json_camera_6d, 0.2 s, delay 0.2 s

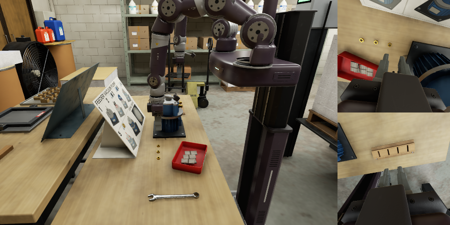R 68 -241 1314, 0 92 40, -3 -40 92, 20. L -48 64 938, 2 92 40, -4 -40 92, 26. Base. Camera 534, -1 -92 -40
{"right": {"position": [0.068, -0.241, 1.314], "rotation": [-0.999, 0.013, -0.030, -0.033, -0.398, 0.917], "gripper": 0.020}, "left": {"position": [-0.048, 0.064, 0.938], "rotation": [-0.999, 0.034, -0.025, -0.036, -0.397, 0.917], "gripper": 0.026}, "base": [0.000, 0.000, 0.000]}

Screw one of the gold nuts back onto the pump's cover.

{"right": {"position": [0.068, -0.241, 1.314], "rotation": [-0.999, 0.015, -0.029, -0.033, -0.399, 0.916], "gripper": 0.020}, "left": {"position": [-0.051, 0.126, 0.949], "rotation": [-0.999, 0.025, -0.027, -0.035, -0.392, 0.919], "gripper": 0.026}, "base": [0.000, 0.000, 0.000]}
